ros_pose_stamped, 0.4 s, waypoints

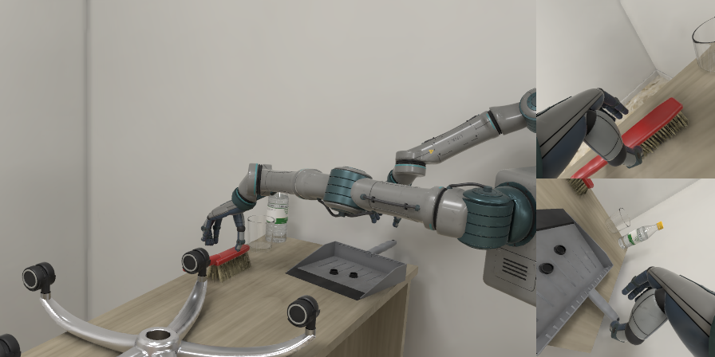R 640 -56 141, 9 -39 -92, 96 28 -3, 50, tips 15 14 122, 21 80 123, 4 80 123, -12 80 119, -28 82 106. L 773 368 89, 0 0 -100, -90 -43 0, 61, tips 15 -9 122, 21 -85 123, 4 -86 123, -13 -86 119, -28 -87 105. Camera -842 1262 706, 82 -52 -23, -52 -85 5
right_pose: {position: {x: 0.6400, y: -0.0559, z: 0.1412}, orientation: {x: 0.585, y: 0.785, z: -0.132, w: 0.153}}
right_gripper: {position: 0.0504}
right_thumb: {thumb_x: 0.0150, thumb_y: 0.0145, thumb_z: 0.1217}
right_index: {index_x: 0.0211, index_y: 0.0800, index_z: 0.1228}
right_middle: {middle_x: 0.0040, middle_y: 0.0798, middle_z: 0.1231}
right_ring: {ring_x: -0.0121, ring_y: 0.0800, ring_z: 0.1190}
right_little: {little_x: -0.0282, little_y: 0.0819, little_z: 0.1064}
left_pose: {position: {x: 0.7726, y: 0.3679, z: 0.0887}, orientation: {x: -0.845, y: 0.535, z: 0.001, w: 0.001}}
left_gripper: {position: 0.0612}
left_thumb: {thumb_x: 0.0154, thumb_y: -0.0092, thumb_z: 0.1221}
left_index: {index_x: 0.0212, index_y: -0.0853, index_z: 0.1228}
left_middle: {middle_x: 0.0040, middle_y: -0.0856, middle_z: 0.1231}
left_ring: {ring_x: -0.0130, ring_y: -0.0856, ring_z: 0.1191}
left_little: {little_x: -0.0281, little_y: -0.0873, little_z: 0.1049}

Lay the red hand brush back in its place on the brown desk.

right_pose: {position: {x: 0.6398, y: -0.0558, z: 0.1414}, orientation: {x: 0.585, y: 0.785, z: -0.132, w: 0.153}}
right_thumb: {thumb_x: 0.0150, thumb_y: 0.0144, thumb_z: 0.1218}
right_index: {index_x: 0.0211, index_y: 0.0796, index_z: 0.1231}
right_ring: {ring_x: -0.0120, ring_y: 0.0802, ring_z: 0.1190}
right_little: {little_x: -0.0279, little_y: 0.0813, little_z: 0.1067}
left_pose: {position: {x: 0.7509, y: 0.3584, z: 0.1466}, orientation: {x: -0.845, y: 0.535, z: 0.001, w: 0.000}}
left_gripper: {position: 0.0614}
left_thumb: {thumb_x: 0.0154, thumb_y: -0.0091, thumb_z: 0.1220}
left_middle: {middle_x: 0.0041, middle_y: -0.0858, middle_z: 0.1231}
left_ring: {ring_x: -0.0128, ring_y: -0.0863, ring_z: 0.1196}
left_little: {little_x: -0.0281, little_y: -0.0874, little_z: 0.1048}
